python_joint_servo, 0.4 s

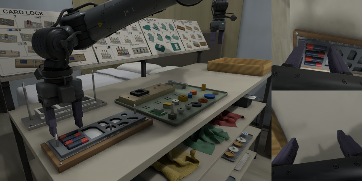R joints 76 60 -99 102 -71 -11 131, 428 -345 221, 0 0 -100, 0 100 0, 94. L joints 31 16 54 44 47 -68 81, 388 631 54, 0 0 -100, -1 -100 0, 56. Torso joints 615. Base. Camera -42 778 271, 70 -65 -29, -69 -73 -3
right.servo_j([1.320, 1.046, -1.722, 1.788, -1.235, -0.200, 2.289])
right.gripper.move(0.094)
left.servo_j([0.532, 0.273, 0.939, 0.773, 0.816, -1.188, 1.411])
left.gripper.move(0.056)
torso.move(0.615)
base.move(0.000, 0.000, 0.000)

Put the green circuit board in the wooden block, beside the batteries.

left.servo_j([0.336, 0.163, 0.696, 1.152, 1.004, -1.464, 1.202])
